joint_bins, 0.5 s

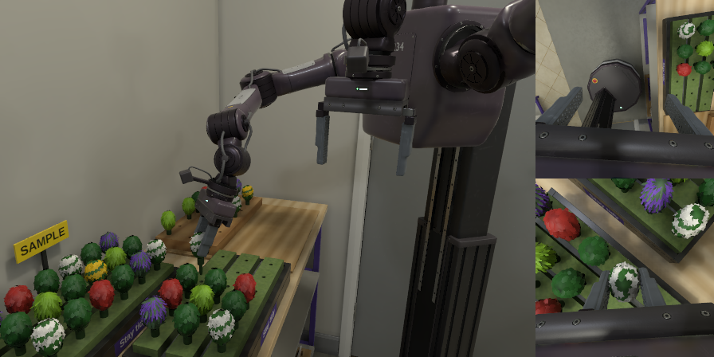R joints 73 22 -95 85 -59 -31 132, 550 -27 160, 38 9 -92, 23 -97 0, 36. L joints 157 62 -135 137 -83 31 -159, 332 260 416, 0 0 -100, 72 -70 0, 110. Torso joints 837. Base. Camera 616 760 546, -26 -93 -28, -96 26 2

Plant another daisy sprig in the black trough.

125 127 126 124 134 127 124 75 128 128 128 128 128 128 127 255 128 128 128 128
